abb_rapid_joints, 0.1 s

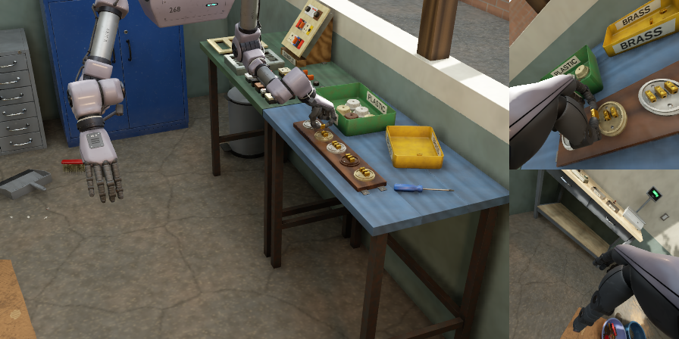R joints 25 25 93 25 -81 1, 592 -425 999, 0 0 -100, 100 0 0, 96, tips 15 -12 123, 26 105 124, 5 106 125, -16 106 122, -40 102 103. L joints -28 5 113 -32 -90 99, 220 403 807, 0 0 -100, 10 -100 0, 3, tips 14 -33 108, 22 -59 111, 5 -43 65, -12 -41 57, -27 -38 53. Torso joints 519. Base. Camera 1955 -669 1820, -78 36 -50, 42 91 0
T_ROB_R: MoveAbsJ [25.3,25.4,92.8,25.1,-80.8,1.2], vmax, fine, tool0;
T_ROB_R: g_MoveTo 96.0;
T_ROB_R: Set_thumb [15.0,-12.1,123.1];
T_ROB_R: Set_index [25.9,105.4,124.4];
T_ROB_R: Set_middle [5.0,106.3,125.3];
T_ROB_R: Set_ring [-16.1,106.2,121.7];
T_ROB_R: Set_little [-39.7,102.0,103.2];
T_ROB_L: MoveAbsJ [-28.0,5.4,112.6,-32.0,-90.2,99.4], vmax, fine, tool0;
T_ROB_L: g_MoveTo 2.7;
T_ROB_L: Set_thumb [13.9,-33.5,108.1];
T_ROB_L: Set_index [21.9,-59.0,111.3];
T_ROB_L: Set_middle [5.0,-43.4,65.1];
T_ROB_L: Set_ring [-11.6,-41.0,57.3];
T_ROB_L: Set_little [-27.3,-38.4,52.8];
Set_torso [518.6];
Set_base [0.0,0.0,0.0];

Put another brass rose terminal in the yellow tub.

T_ROB_R: MoveAbsJ [25.3,25.3,92.7,25.0,-80.7,1.1], vmax, fine, tool0;
T_ROB_L: MoveAbsJ [-27.9,9.1,116.9,-28.6,-92.1,95.5], vmax, fine, tool0;
T_ROB_L: g_MoveTo 0.0;
T_ROB_L: Set_thumb [18.3,-53.5,96.5];
T_ROB_L: Set_index [19.9,-36.6,93.9];
T_ROB_L: Set_middle [5.0,-44.4,63.1];
T_ROB_L: Set_ring [-11.4,-41.2,57.0];
T_ROB_L: Set_little [-27.3,-39.4,50.8];
Set_base [0.1,0.1,0.0];
